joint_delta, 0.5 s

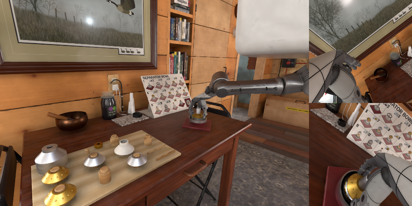R joints 0 50 -28 112 17 -57 46, 525 -396 60, -1 0 -100, 100 -5 -1, 64, tips 12 11 134, 26 90 135, 7 92 135, -11 46 60. L joints 81 56 -39 113 70 -105 64, 646 191 603, 0 0 -100, -100 0 0, 104, tips 9 10 133, 25 -112 135, 7 -113 135, -11 -113 131. Torso joints 816. Camera 25 315 351, 76 -60 -25, -62 -79 0

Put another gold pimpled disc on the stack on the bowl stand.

R500502501502502499500506t500496500i500504500m500504500r500500500
